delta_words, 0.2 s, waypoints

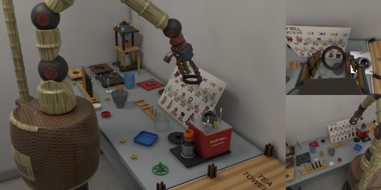R 222 605 1466, 38 89 25, 52 1 -85, 89. Camera 907, -1 43 90, 100 2 0

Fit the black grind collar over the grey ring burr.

R right 15 down 6 near 55 tipnear 1 ccw 1 close 10
